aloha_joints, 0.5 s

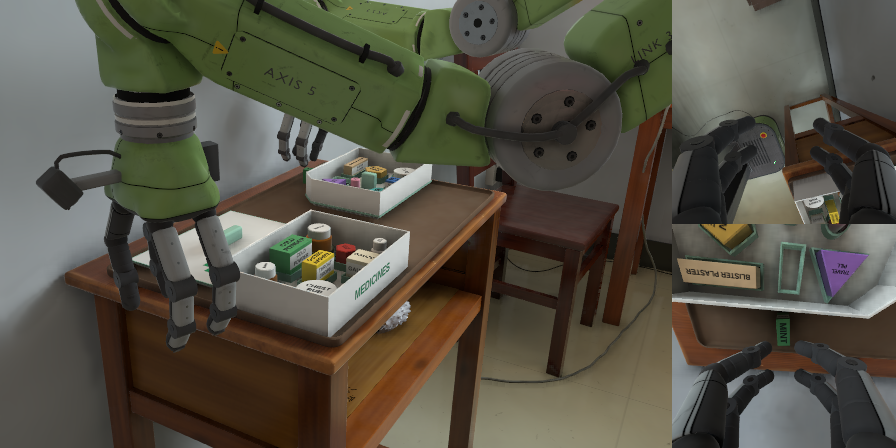R joints 7 40 3 51 151 102 45, 679 -257 60, 17 2 -98, -11 99 0, 24, tips 18 -20 147, 18 20 147, -18 20 146, -18 -20 147. L joints 34 -22 64 72 118 150 -115, 389 402 130, 0 0 -100, 94 -34 0, 64, tips 18 40 147, 18 -40 147, -18 -40 146, -18 40 146. Torso joints 698. Base. Camera 30 767 405, 45 -81 -37, -87 -49 2
[0.588, -0.392, 1.124, 1.252, 2.063, 2.622, -2.012, 0.51, 0.018, 0.040, 0.147, 0.018, -0.040, 0.147, -0.018, -0.040, 0.146, -0.018, 0.040, 0.146, 0.116, 0.701, 0.058, 0.884, 2.630, 1.772, 0.794, 0.19, 0.018, -0.020, 0.147, 0.018, 0.020, 0.147, -0.018, 0.020, 0.146, -0.018, -0.020, 0.147, 0.698, 0.000, 0.000, 0.000]

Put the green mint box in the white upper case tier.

[0.588, -0.393, 1.124, 1.252, 2.063, 2.622, -2.012, 0.51, 0.018, 0.040, 0.147, 0.018, -0.040, 0.147, -0.018, -0.040, 0.146, -0.018, 0.040, 0.146, 0.116, 0.725, 0.015, 0.834, 2.670, 1.681, 0.832, 0.18, 0.018, -0.018, 0.147, 0.018, 0.018, 0.147, -0.018, 0.018, 0.146, -0.018, -0.019, 0.147, 0.698, 0.000, 0.000, 0.000]
